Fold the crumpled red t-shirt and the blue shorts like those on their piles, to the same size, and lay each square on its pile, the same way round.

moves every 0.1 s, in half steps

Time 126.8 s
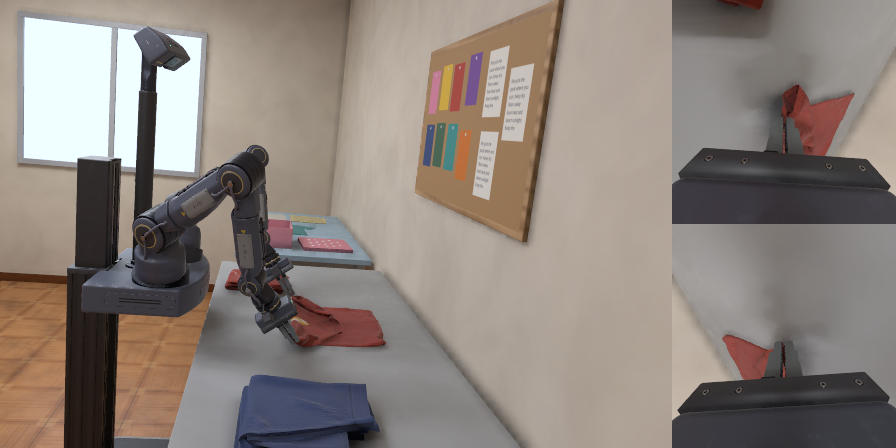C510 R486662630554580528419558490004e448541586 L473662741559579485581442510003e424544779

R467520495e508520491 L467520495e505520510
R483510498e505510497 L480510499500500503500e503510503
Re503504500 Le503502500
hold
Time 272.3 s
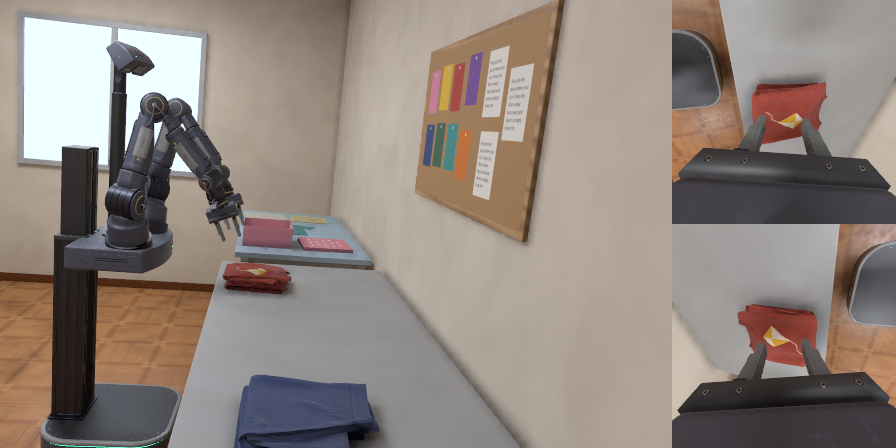C510 R412618762534591522408537489050e340505742 L405618817538591487592463510050e332505838

hold
hold
R507502498499500502500 L507502504499498502500
R517508496497500503497 L518508507502498504497
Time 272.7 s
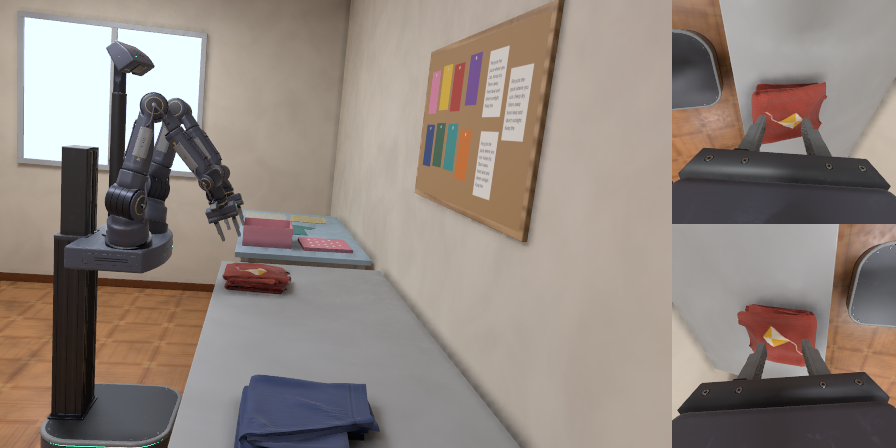C510 R412618762534591522408537489050e341505743 L406618817538592487592463511050e333505838

R526512494495500506500 L529512512502500507500
R532514493495502509500 L537514516503500508500
R538518493495502509500 L541518520503498508500
R539522492495502509497 L544522520504498511497
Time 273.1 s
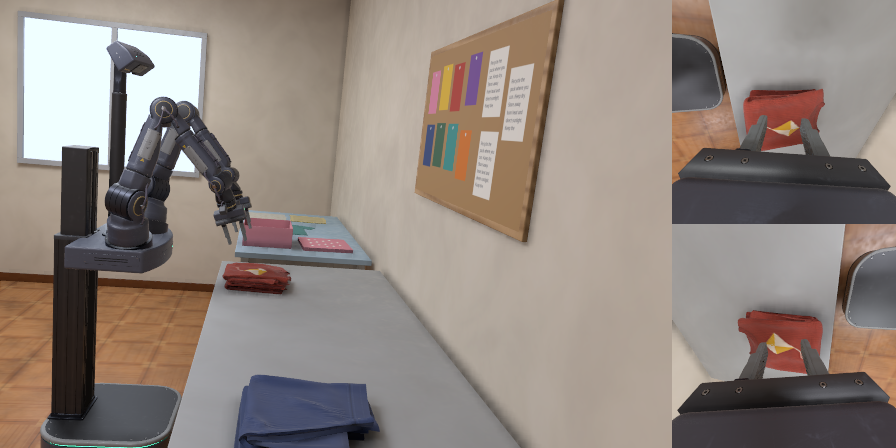C510 R419621761529594518406531489047e348509749 L413621821533594489594468511047e342508837

R539524492495500509500e549530538 L545524518504500511500
R538526493494500510500e547532538 L544526517504500511500
R535526493494502510500e548534533 L541526517504498511500
R534528495494502510496 L539528516504498511496
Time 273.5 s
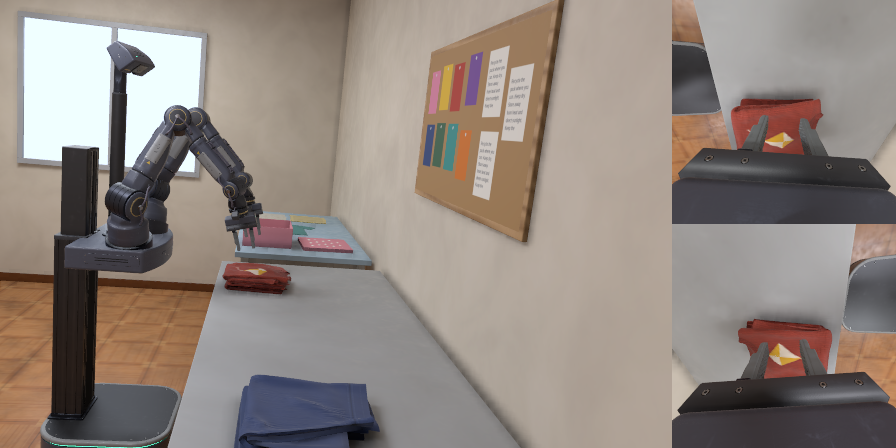C510 R428627759522597514403523488044e358515756 L423627825524597492597477511044e355513835

R532530496495500509500 L541530514504498511500
R530530496493500508500 L539530513504498511500
R530530496492502509500 L538530511505500510500
R528532498494502510496 L536532510505500510496
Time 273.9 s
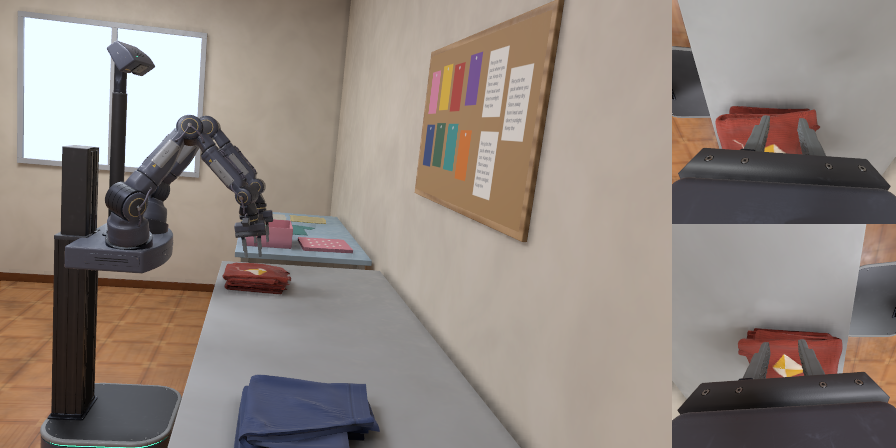C510 R435634759515599508402516488040e368523761 L432634827516599495598484511040e366521833

R528534498494502510500 L536534507504498511500
R527534499495500509500 L536534507504498511500
R526534501495500509500e538548520 L537534506502500510500
R526536501496500507500e537550519 L536536505503500508500
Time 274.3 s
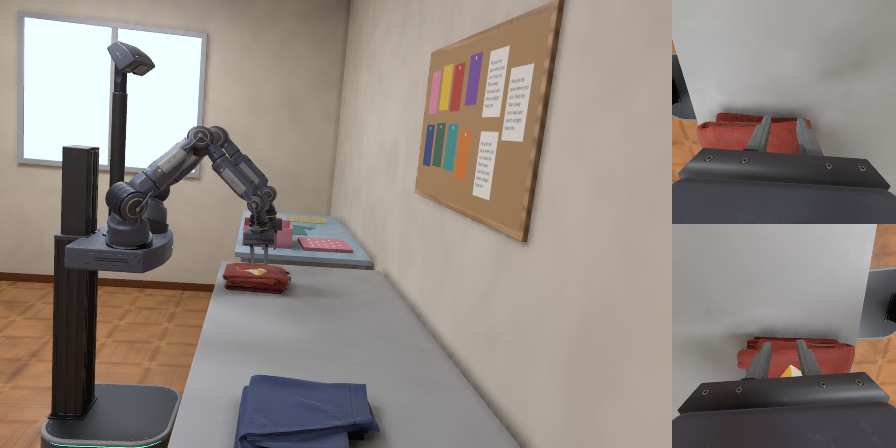C510 R441641759507600504401508488036e376532765 L440641829508600498599492512036e377530831

R524540503496500507500 L537540503503500508500
R521542503496500507497 L534542503503500508497
R516546500495500506500 L524544503502500507500
R507548501495500506500 L514546502502500507500e532550488
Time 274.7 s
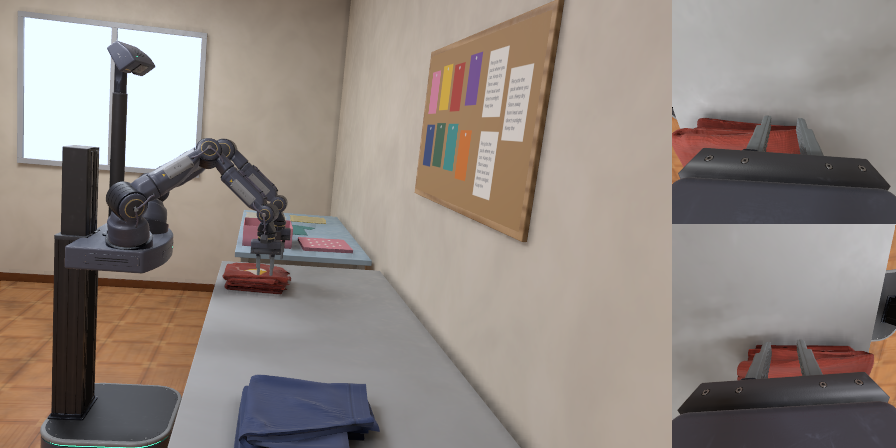C510 R446651759502600501401502488036e384543768 L447650830502600500599499511036e385542829

R502546501 L506546500
R499542502 L500542497
R499536502 L498536496
R499526502 L500526497
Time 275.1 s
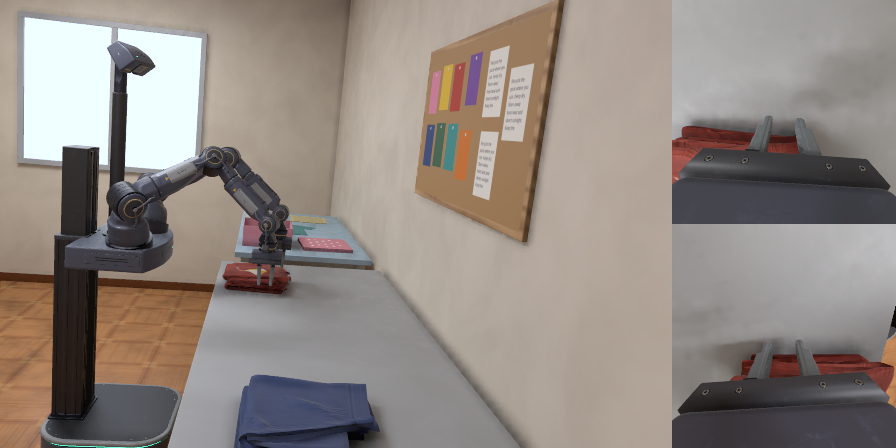C510 R446660760500600500401500488033e387549769 L448660830500600500599500511033e390549828

R498514499 L498514499
hold
hold
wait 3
R500498500
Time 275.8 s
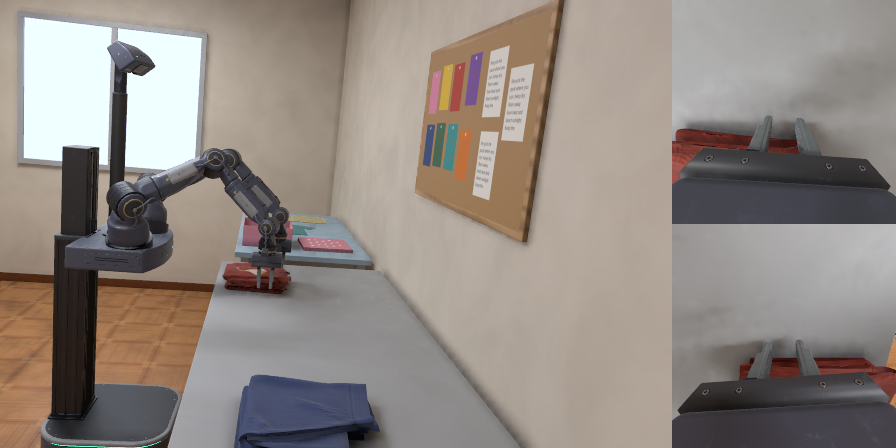C510 R446662760500600500401500488033e388550768 L448662830500600500599500511033e390550828

R500496500
hold
hold
hold
R497498503 L497498497
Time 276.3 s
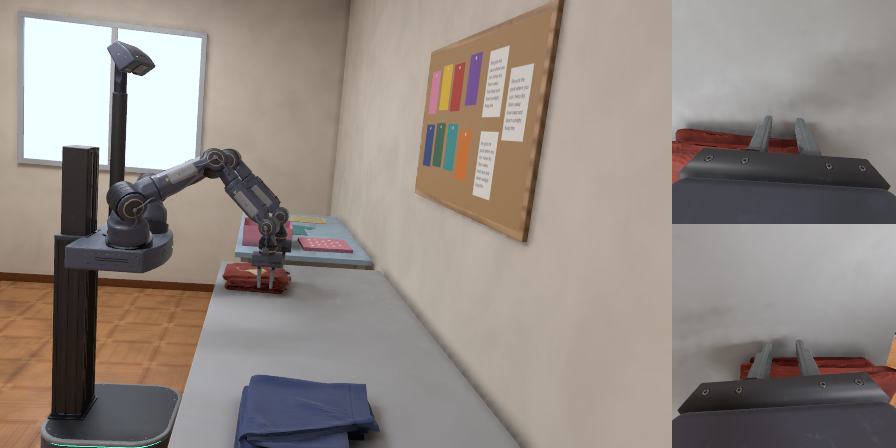C510 R446662760500600500401500488033e388550768 L448662830500600500599500511033e390550828

R498500506 L498498496
R496500510 L498498493
R495498512e496508510 L499500492
R497498513e496508510 L499500492
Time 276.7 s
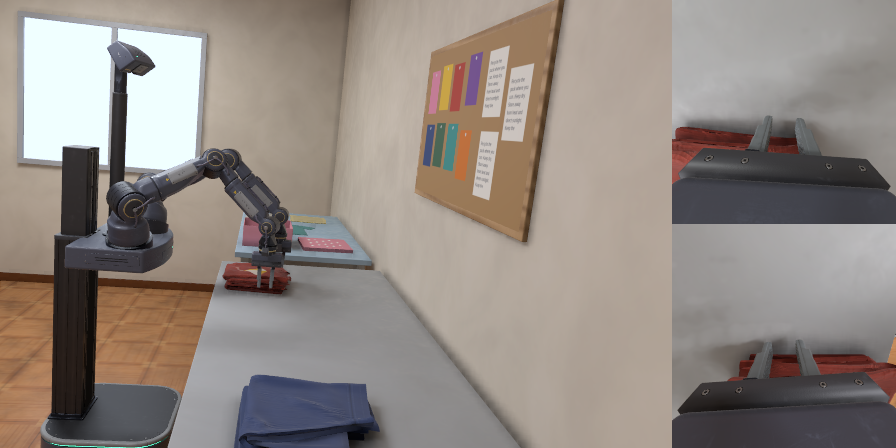C510 R446662762500600500401500488033e387551770 L449662829500600500599500511033e390550827

R496498510e498508509 L499498492
R496498510 L499498492
R496500510 L498498493
R498500511 L498498493
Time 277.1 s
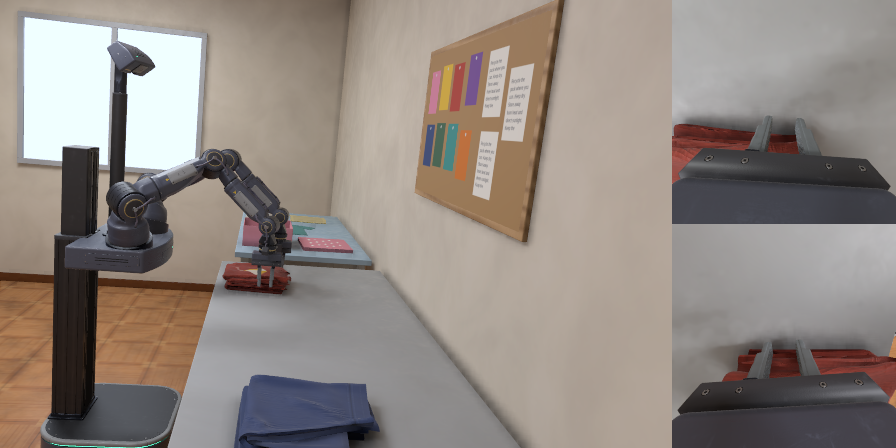C510 R446662764500600500401500488033e386551771 L449662827500600500599500511033e390550826

R498498511 L498498493
R495498512 L499498492
R495498512 L499498492
R498498509 L499498492
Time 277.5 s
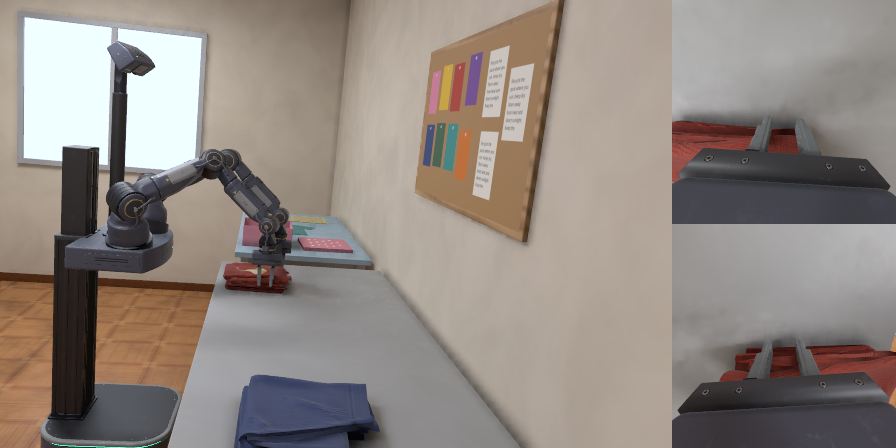C510 R445662767500600500401500488033e386552772 L449662826500600500599500511033e390550826

R498498506 L499498492
R498500499 L499498492
R500500494 L499500489
R501498490 L499500486
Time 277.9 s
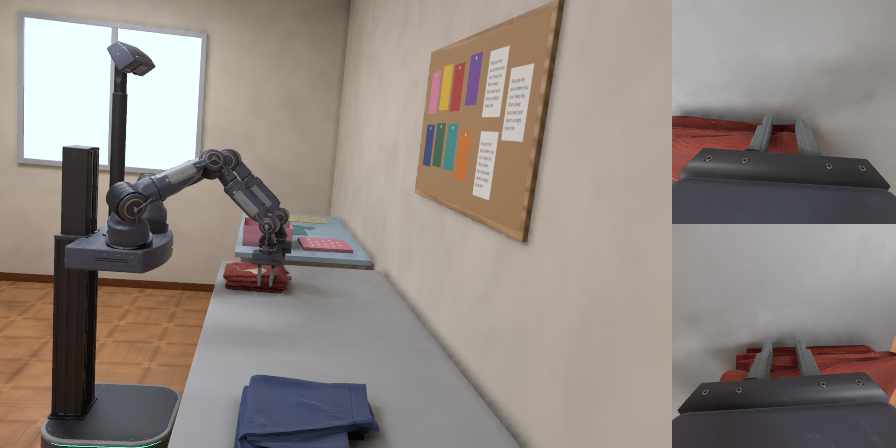C510 R445662767500600500401500488033e386552772 L449662824500600500599500512033e390550824

R501498487 L499498486
R499498486 L499498489
R499500486 L499498489
R498500490 L501498490
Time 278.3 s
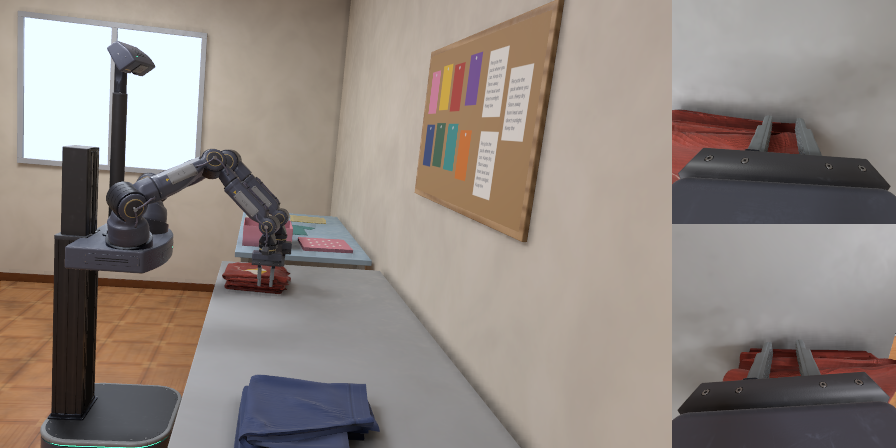C510 R446662764500600500401500488033e386551771 L449662822500600500599500511033e391551823

L500498494
R498498499
R498498499
hold
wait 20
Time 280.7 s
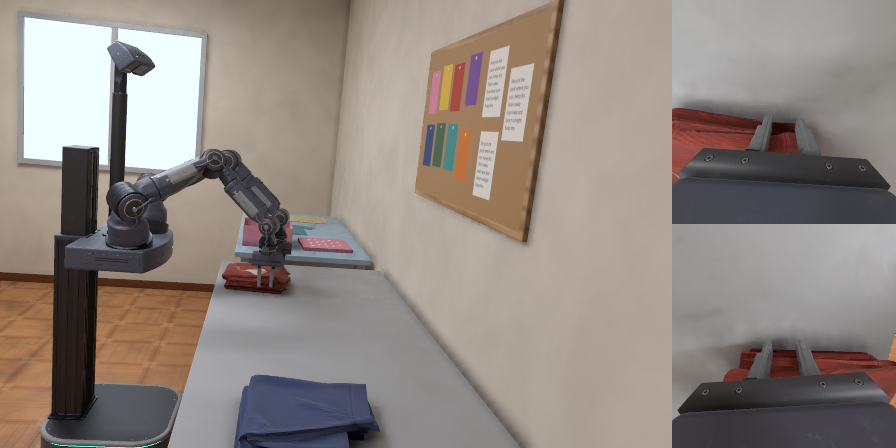C510 R446662764500600500401500488033e387551771 L450662821500600500599500511033e391551823

R499498492 L496498510
R500498484 L494498522
R501498480 L494498532
R500498479500500500503 L494496534500500500503
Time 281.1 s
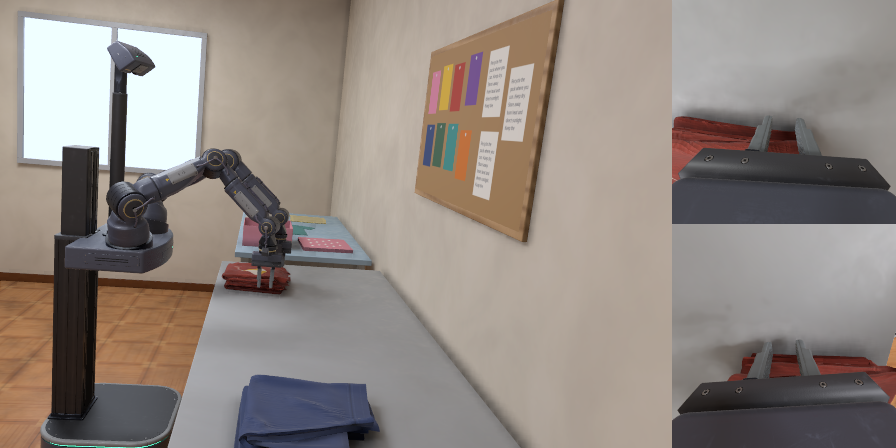C510 R446662761500600500401500488033e388551769 L449662826500600500599500511033e390550825

R500492482 L495492530
R499482486500500500504 L494484519500500500504
R499466489e493486499 L494466513
R497452492500500500506e487478499 L493450508
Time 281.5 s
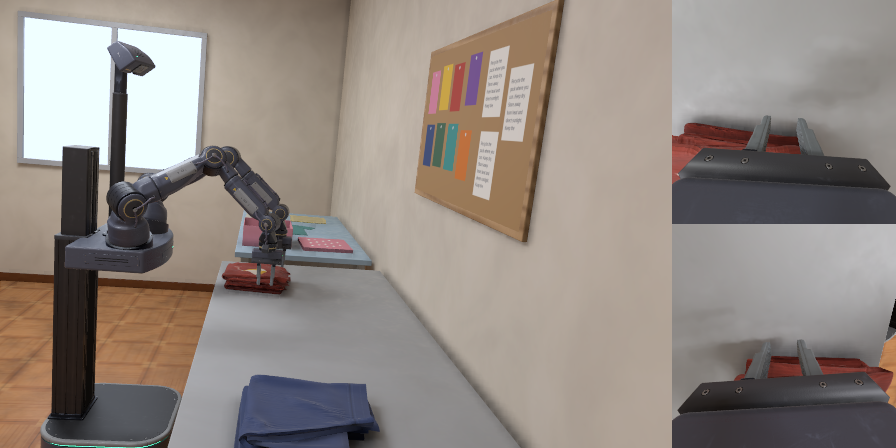C510 R446657758500600500401500488040e387548768 L448657830500600500599500511037e389547829

R497444495e483470496 L493444505
R495442493501502498505e482468493 L492442503500500500507
R497444495504500498500e482468490 L492444503498500499500
R493452496504500498505 L490452502495500496506
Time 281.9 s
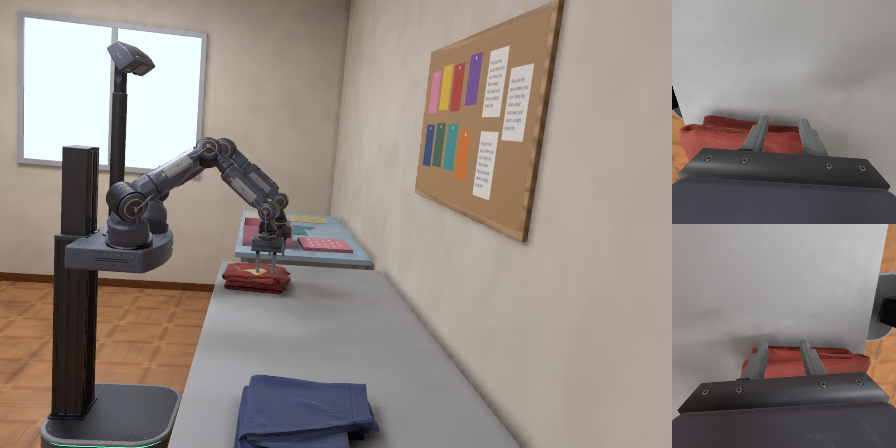C510 R446645757501600502401501488050e383541766 L447645831501600499599499511050e384540830

R491458495507500498500 L486458501494500495500
R490460496508500497506 L483458501492500493506
R488460495510498495500 L479458500492500493500
R485458495510498495506 L476460500492500493505
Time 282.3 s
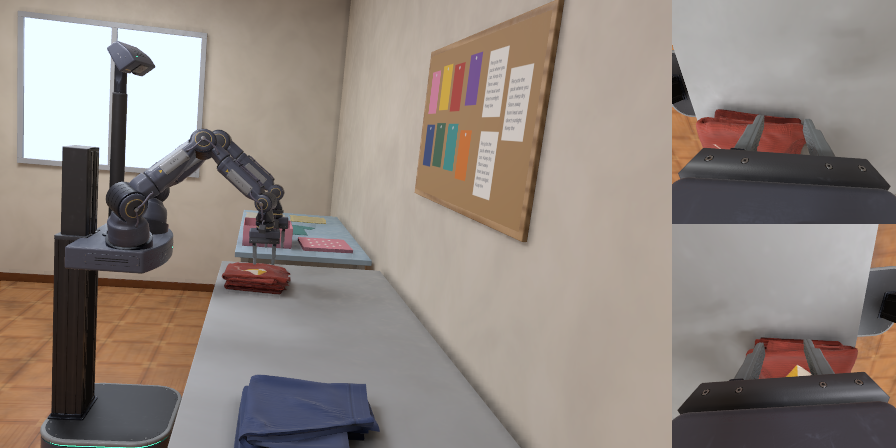C510 R444637756504600508401505488061e379533762 L443637831505600494599495512061e378532834

R484460494510500495500 L470460498492500493500
R481462494508500497505 L467462498492502493506e463464513
R480464496508500497500 L464462498492502493500
R478464494510500495506 L463464497492500493506
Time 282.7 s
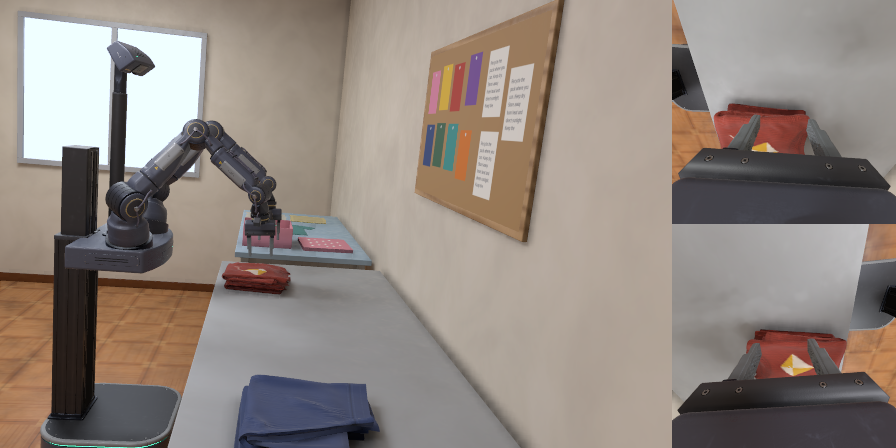C510 R440629755507599514401508488072e374525757 L437629831510599488599491511073e369524837

R476464495510500495500e473470482 L459464496492500493500
R474466496507498495505e472472484 L456466496494500495504
R476470497507498495500e475474481 L457470497494500495500
R477474496508500497500 L461474496494500495503
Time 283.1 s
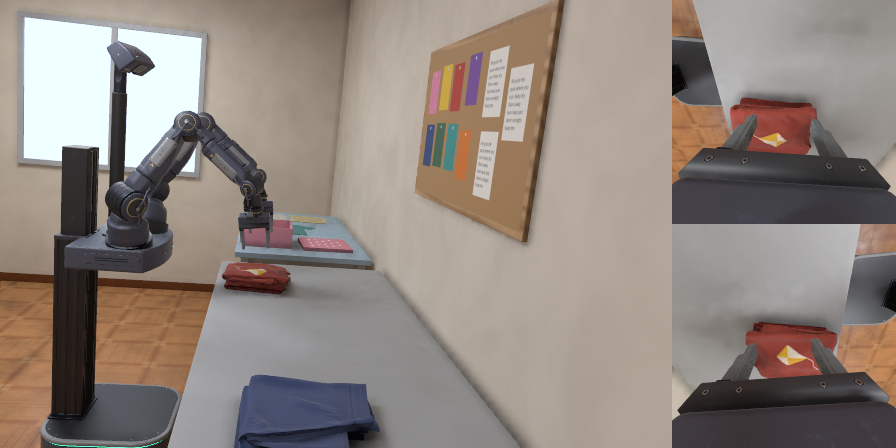C510 R435623754510598520402513488078e368519752 L428623831515598483598487512080e359517841

R480480496507500498500 L467480495495500496500
R484484497504500498500 L474484496497500497500
L486490498
R496496499500500500503
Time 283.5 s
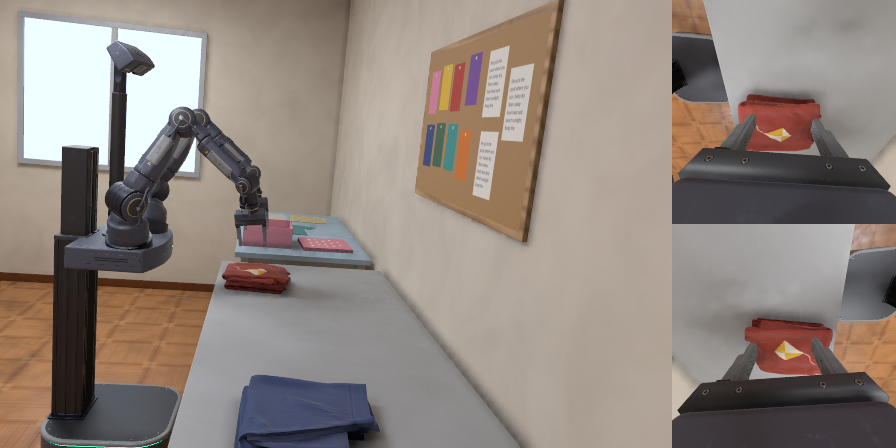C510 R433620754511597522402514488078e365515749 L424620830516597482598486512080e353514843

hold
hold
hold
hold
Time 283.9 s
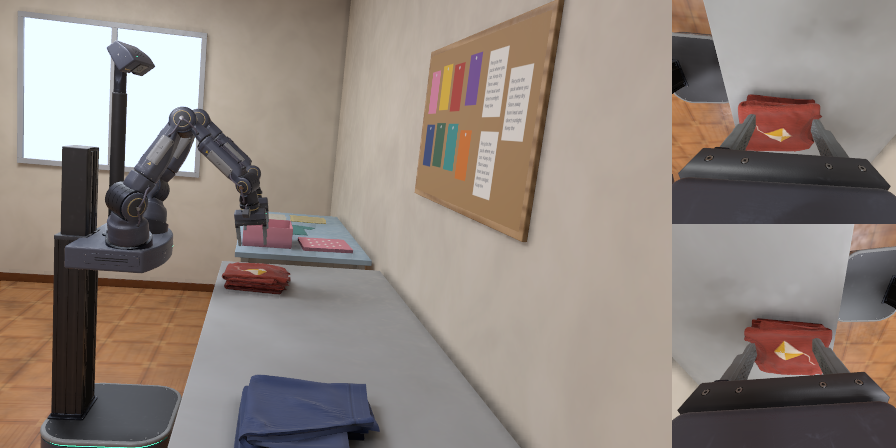C510 R433620754511597522402514488081e365515749 L424620830516597482598486512080e353514843

hold
hold
hold
hold
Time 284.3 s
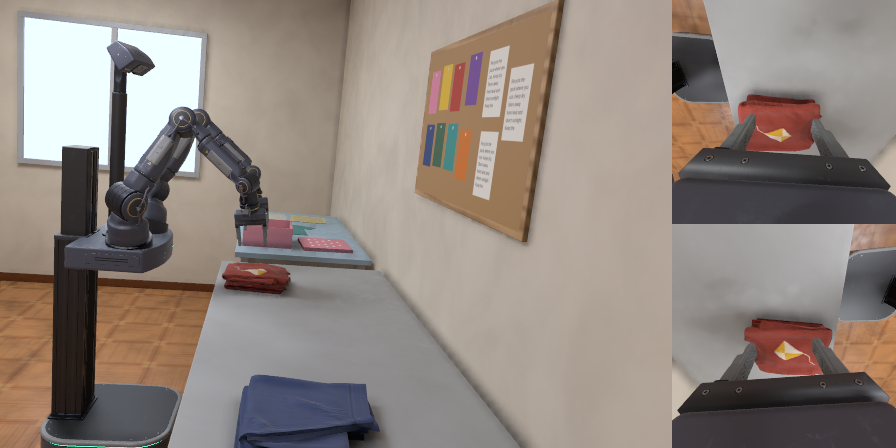C510 R433620754511597522402514488081e365515749 L424620830516597482598486512080e353514843

hold
hold
hold
hold
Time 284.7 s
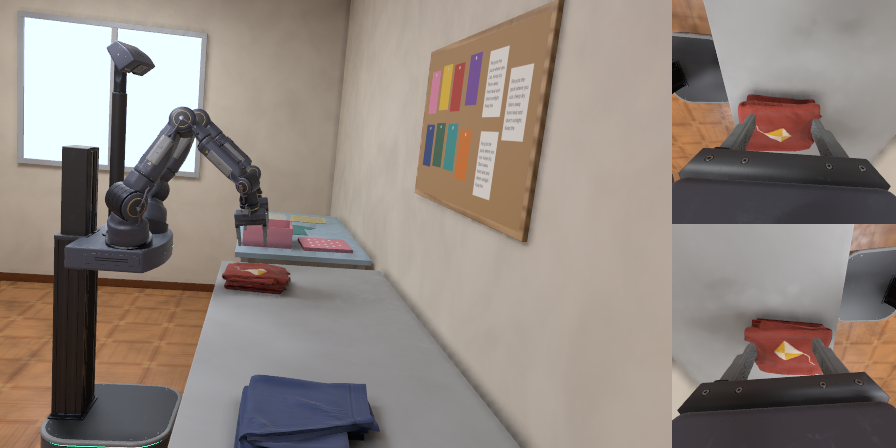C510 R433620754511597522402514488081e365515749 L424620830516597482598486512080e353514843

done
